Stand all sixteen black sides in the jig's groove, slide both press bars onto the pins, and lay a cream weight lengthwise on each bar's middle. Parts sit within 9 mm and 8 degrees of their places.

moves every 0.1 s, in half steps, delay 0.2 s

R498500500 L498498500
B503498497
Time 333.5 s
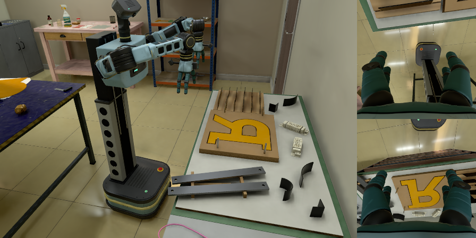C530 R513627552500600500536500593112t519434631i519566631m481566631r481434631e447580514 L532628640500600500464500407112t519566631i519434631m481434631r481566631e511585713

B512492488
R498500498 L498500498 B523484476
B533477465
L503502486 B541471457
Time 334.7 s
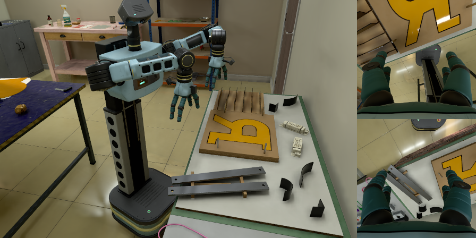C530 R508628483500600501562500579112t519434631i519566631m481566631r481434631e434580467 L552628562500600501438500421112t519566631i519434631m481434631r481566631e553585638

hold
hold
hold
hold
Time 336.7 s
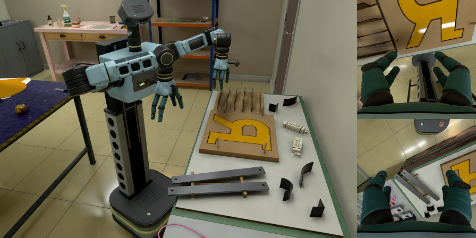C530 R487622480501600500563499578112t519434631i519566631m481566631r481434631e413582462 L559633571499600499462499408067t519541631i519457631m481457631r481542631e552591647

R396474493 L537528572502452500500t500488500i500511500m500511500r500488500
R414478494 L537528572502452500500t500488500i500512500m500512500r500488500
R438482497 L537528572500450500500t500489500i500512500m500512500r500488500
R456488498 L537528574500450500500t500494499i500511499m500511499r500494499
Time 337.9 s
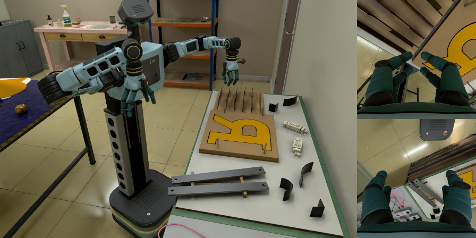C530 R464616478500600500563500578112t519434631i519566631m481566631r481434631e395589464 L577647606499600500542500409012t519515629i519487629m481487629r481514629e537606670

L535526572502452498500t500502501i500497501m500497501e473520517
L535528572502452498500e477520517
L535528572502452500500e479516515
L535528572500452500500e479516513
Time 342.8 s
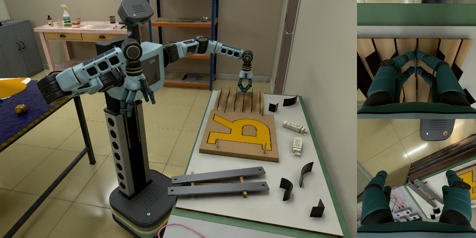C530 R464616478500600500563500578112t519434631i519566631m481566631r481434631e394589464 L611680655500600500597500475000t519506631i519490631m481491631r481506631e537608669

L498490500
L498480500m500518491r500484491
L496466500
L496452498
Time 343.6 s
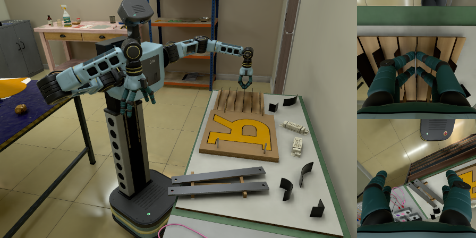C530 R464616478500600500563500578112t519434631i519566631m481566631r481434631e394589464 L611672655500600500597500475000t519505630i519492631m481492630r481505630e536607670

L483438427500526500500
L481456397500536500500
L476474373500544502500
L474486363500548502500
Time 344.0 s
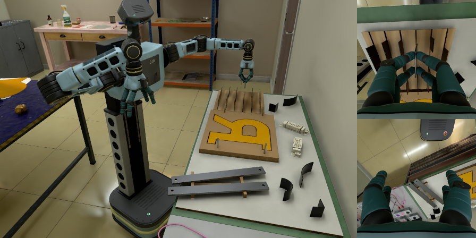C530 R464616478500600500563500578112t519434631i519566631m481566631r481434631e394589464 L610660647501600500594500467000t519505630i519492631m481492630r481505630e537606670

L472494359500550502500
Re500502500 L472498357500550500500e538478458
L470500357498550500500e540472450
L472498357498550500500e543472444
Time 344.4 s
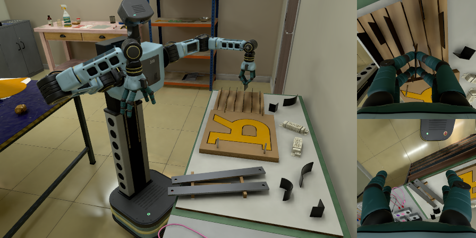C530 R464616478500600500563500578112t519434631i519566631m481566631r481434631e394589464 L606658625500600501582501443000t519505630i519492631m481492630r481505630e542604664

L472498359498550500500e543470436
L472498357498550500500
L472498357498550500500
L472500357498550500500
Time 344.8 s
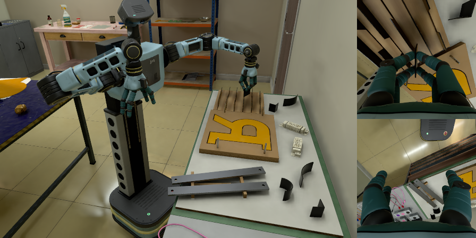C530 R464616478500600500563500578112t519434631i519566631m481566631r481434631e394589464 L602658602500600501563501423000t519505630i519492631m481492630r481505630e549599654

L472500357498550500500
L472500357498550500500
L472498355498550500500
L472500357498550500500
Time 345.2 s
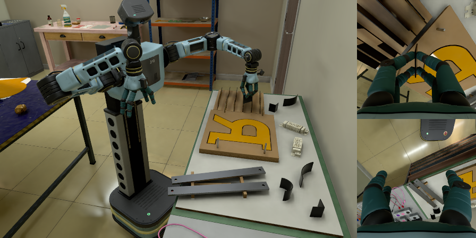C530 R464616478500600500563500578112t519434631i519566631m481566631r481434631e394589464 L598658579500600501539501408000t519505630i519492631m481492630r481505630e555596639

L472500357498550500500
R498498502 L474500357498550500500e506496370
L474502357498550500500e496500366
L474506359498550500500
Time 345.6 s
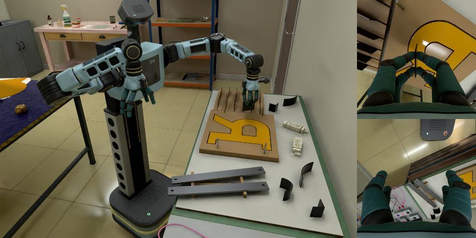C530 R464616478500600500563500578112t519434631i519566631m481566631r481434631e394589464 L594658556500600501512501401000t519505630i519492631m481492630r481505630e559595620

L476520371498546500500
L479536389498540500500
L485556423498526498500
L492568458498516498500
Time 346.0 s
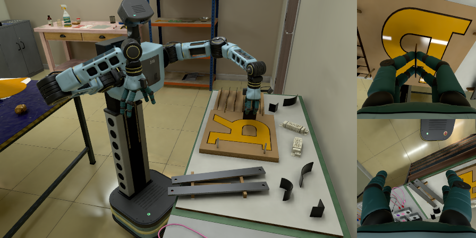C530 R464616478500600500563500578112t519434631i519566631m481566631r481434631e394589464 L590660533499600501485501401000t519505630i519492631m481492630r481505630e556597599

L497564484
L500552496
L500534502
L500520502
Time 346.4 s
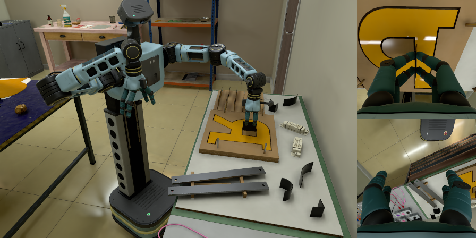C530 R464616478500600500563500578112t519434631i519566631m481566631r481434631e394589464 L589670525500600501476501403000t519505630i519492631m481492630r481505630e554603592

hold
hold
hold
hold
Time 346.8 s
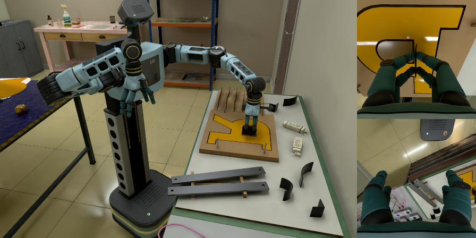C530 R464616478500600500563500578112t519434631i519566631m481566631r481434631e394589464 L589673525500600501475501403000t519505630i519492631m481492630r481505630e554604592

hold
hold
L498500504t500490495m500518490
L498500506
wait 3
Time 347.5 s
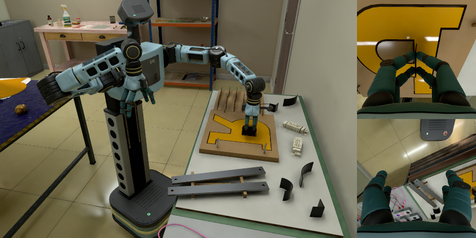C530 R464616478500600500563500578112t519434631i519566631m481566631r481434631e394589464 L589674526500600501476501403000t519505631i519492631m481492630r481505630e554604593

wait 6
L500500504
L502500506
L504502510
L505504512
L503506512
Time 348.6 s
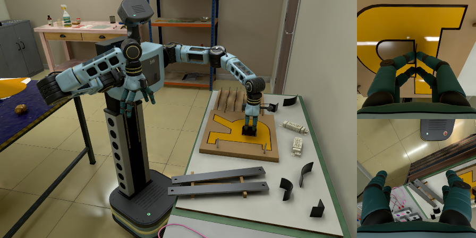C530 R464616478500600500563500578112t519434631i519566631m481566631r481434631e394589464 L589674526500600501476501403000t519505631i519492631m481492630r481505630e554604593

L502510510
L500512506
L500514504
L500514502
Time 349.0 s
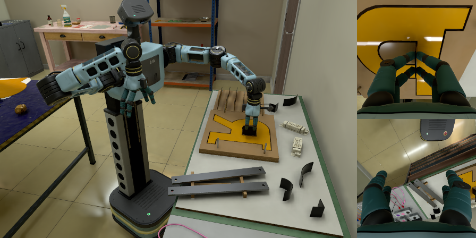C530 R464616478500600500563500578112t519434631i519566631m481566631r481434631e394589464 L590675527500600501476501403000t519505631i519492631m481492630r481505630e555605594

L498514502
L498514502
L498514504
L498512504
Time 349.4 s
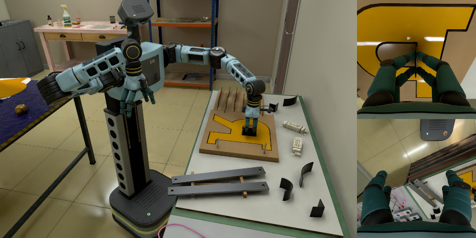C530 R464616478500600500563500578112t519434631i519566631m481566631r481434631e394589464 L590678527500600501476501403000t519505631i519492631m481492630r481505630e555606593

hold
L500504502
hold
hold
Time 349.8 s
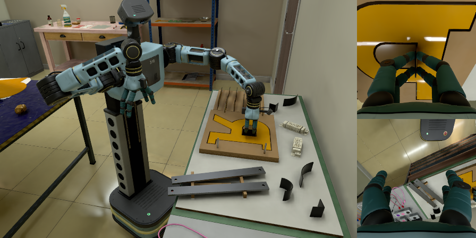C530 R464616478500600500563500578112t519434631i519566631m481566631r481434631e394589464 L590679527500600501476501403000t519505630i519492630m481492630r481505630e555607593

hold
Lt500493497i500513494m500512494r500490495
Lt500498499i500503499m500503499r500498499
Lt500502500i500498500m500498500r500501500
Lt500504500i500496500m500496500r500503500
Lt500508500i500494500m500493500r500507500
Lt500509500i500492500m500492500r500509500
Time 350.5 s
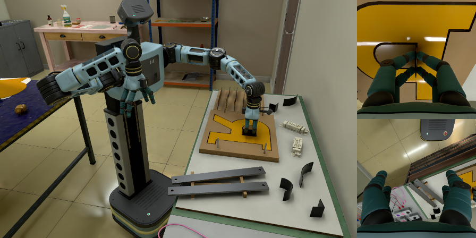C530 R463616478500600500563500578112t519434631i519566631m481566631r481434631e394589464 L590679527500600501476501403001t519507631i519490631m481490631r481507631e554607593

Lt500506500i500496500m500497500r500507500
Li500499500
L498496504t500502500i500499500m500499500r500503500
L498488504
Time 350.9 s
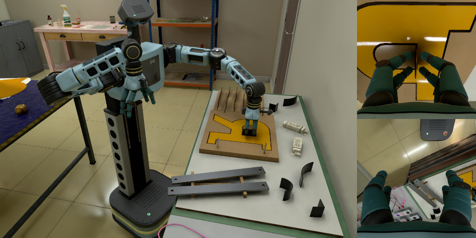C530 R464616478500600500563500578112t519434631i519566631m481566631r481434631e394589464 L590680527500600501476501403016t519515631i519484631m481484631r481515631e554607593

L498476502t500503500i500497500m500497500r500503500
L498456502
L500440510498496500500
L499426530500488500500
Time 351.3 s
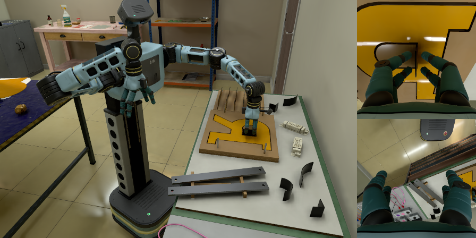C530 R464616478500600500563500578112t519434631i519566631m481566631r481434631e394589464 L590678527500600501475501403019t519518631i519482631m481482631r481518631e555606594

L499426556500480500500
L500440584500468500500
L501458606500460502500
L503476620500454502500e511474615
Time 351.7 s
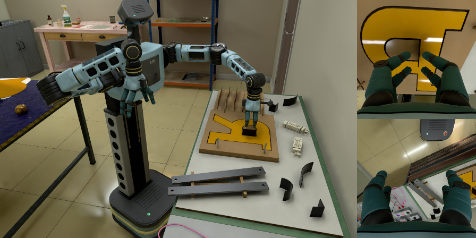C530 R464616478500600500563500578112t519434631i519566631m481566631r481434631e394589464 L590667532501600500482500402022t519519631i519481631m481481631r481519631e557599603

L502488626500452502500
L500496626502450502500
L500500626502450502500
L500500624502450502500
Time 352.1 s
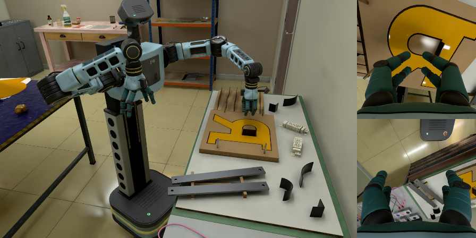C530 R464616478500600500563500578112t519434631i519566631m481566631r481434631e394589464 L591662551501600500507499400022t519519631i519481631m481481631r481519631e559596622

L502500626500450502500
L502500624500450500500
L500500626502450500500
L500500624502452500500
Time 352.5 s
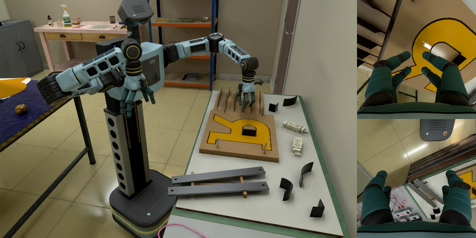C530 R464616478500600500563500578112t519434631i519566631m481566631r481434631e394589464 L591662571500600499534499406022t519519631i519481631m481481631r481519631e555597641

L500500624502452502500
L500500624502450502500
L502500626502450502500
L502500626502450500500
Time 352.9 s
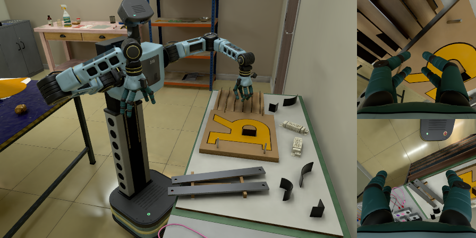C530 R464616478500600500563500578112t519434631i519566631m481566631r481434631e394589464 L592662590500600500558499419022t519519631i519481631m481481631r481519631e548601656

L502500626502450500500
L500500624502452500500
L501500622502452500500
L501500620500452500500
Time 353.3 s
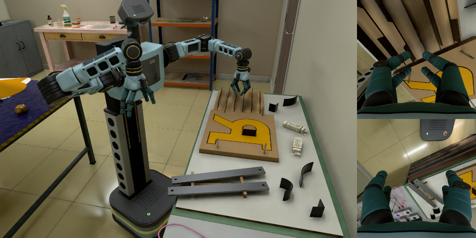C530 R464616478500600500563500578112t519434631i519566631m481566631r481434631e394589464 L593662610500600500579500438022t519519631i519481631m481481631r481519631e539606668

L501500614502454500500
L500500600502460500500e455528530
L500502584502468500500
L499502562500476500500
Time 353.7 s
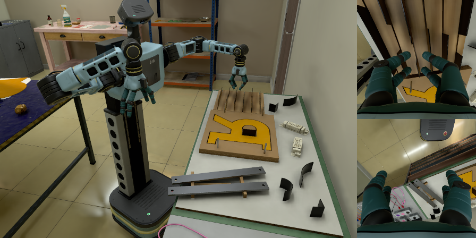C530 R464616478500600500563500578112t519434631i519566631m481566631r481434631e394589464 L593662629500600500592500461022t519519631i519481631m481481631r481519631e530610675

L500504544502482500500
L499506526
hold
L498502506500498500500
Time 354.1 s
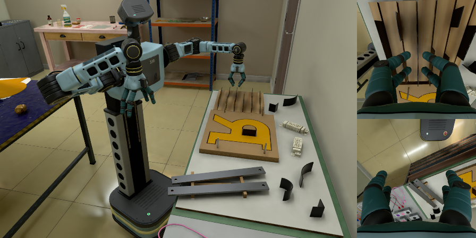C530 R464616478500600500563500578112t519434631i519566631m481566631r481434631e394589464 L593663640500600500596500474022t519519631i519481631m481481631r481519631e526613677

L498500502
hold
hold
hold
